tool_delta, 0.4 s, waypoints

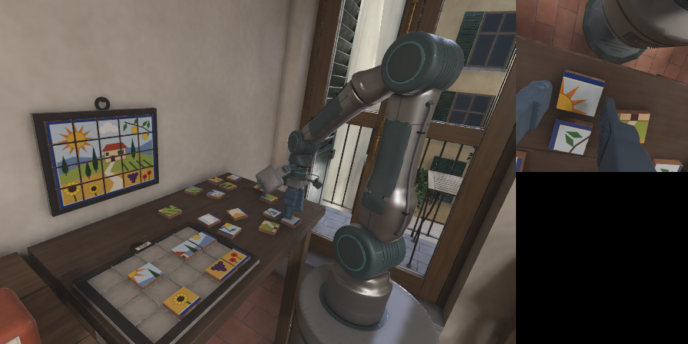R 147 429 776, -5 100 -7, -56 -9 -82, 61. Base. Camera 1332, 4 35 94, 99 -10 0

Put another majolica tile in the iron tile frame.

R501497527501500500500 B500500500
